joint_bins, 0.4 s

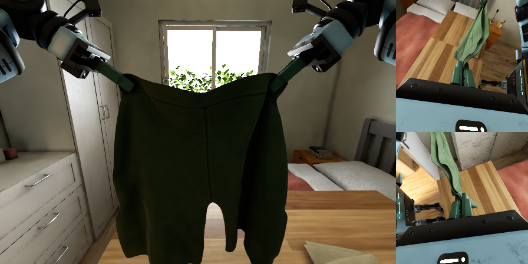R joints 153 25 -85 42 136 -98 134, 582 -160 551, 12 69 -71, 99 -14 2, 3. L joints 146 28 -73 49 132 -93 140, 583 145 551, 12 -78 -61, -99 -15 0, 3. Torso joints 397. Base. Head 0 15. Camera 211 0 550, 97 0 -26, 0 -100 0

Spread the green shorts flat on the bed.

128 128 128 128 128 128 128 0 128 128 128 128 128 128 128 1 128 128 128 128 128 128
